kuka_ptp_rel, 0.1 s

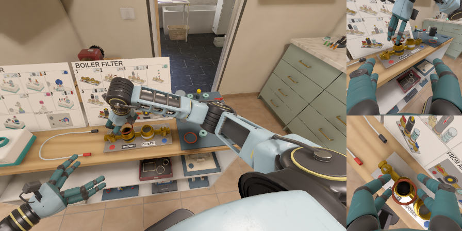R joints 59 17 -60 96 -133 94 -54, 521 0 99, 32 16 -93, 46 -89 0, 51, tips 19 -34 131, 19 34 131, -19 35 131, -19 -35 131. L joints -28 17 15 135 83 -66 31, 380 147 99, 50 -81 -31, -85 -52 0, 112, tips 19 66 131, 19 -66 131, -19 -66 131, -19 66 131. Torso joints 698. Base. Head -27 49. Camera 123 -34 545, 59 -30 -75, -45 -89 0

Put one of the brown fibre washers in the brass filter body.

R: PTP_REL {A1 -0.15, A2 -0.08, A3 -0.23, A4 -0.18, A5 -0.20, A6 -0.30, A7 0.05}
R: GRIP(52.3)
